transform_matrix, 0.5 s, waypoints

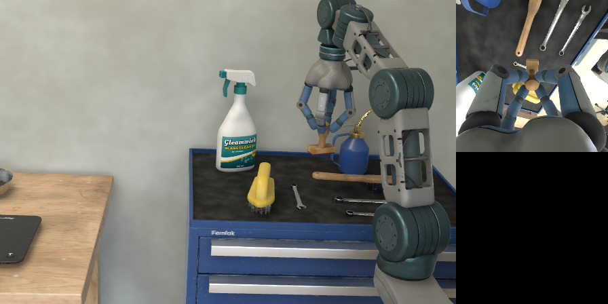R 181 -507 186, 1 0 -100, 39 92 0, 24, tips 0 -22 155, 22 0 155, 0 21 155, -21 0 155. Camera 517 993 666, -7 -94 -35, -100 5 6
matrix: -0.921 0.389 0.006 0.181 0.389 0.921 0.002 -0.507 -0.005 0.004 -1.000 0.186; gripper: 0.024; thumb: 0.000 -0.022 0.155; index: 0.022 0.000 0.155; middle: 0.000 0.021 0.155; ring: -0.021 0.000 0.155

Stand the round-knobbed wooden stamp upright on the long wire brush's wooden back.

matrix: -0.753 0.658 0.006 0.050 0.658 0.753 0.004 -0.552 -0.002 0.007 -1.000 0.163; gripper: 0.009; thumb: 0.000 -0.003 0.145; index: -0.007 0.000 0.137; middle: 0.000 -0.008 0.137; ring: 0.009 0.000 0.137
